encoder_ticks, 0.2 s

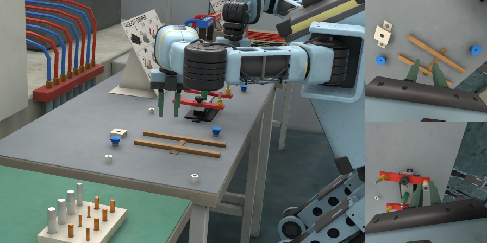R joints 136 49 -100 131 -80 85 -30, 383 -184 133, -1 1 -100, -94 -35 0, 17. L joints 120 44 -90 109 90 -90 -5, 486 195 90, 0 0 -100, -94 -33 0, 32. Torso joints 369. Base. Camera 68 1643 581, 24 -92 -32, -96 -27 6
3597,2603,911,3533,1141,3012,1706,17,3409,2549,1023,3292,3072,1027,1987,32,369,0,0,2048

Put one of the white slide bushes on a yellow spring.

3597,2603,911,3532,1140,3011,1704,9,3393,2599,1024,3244,3055,1033,1905,32,369,0,0,2048
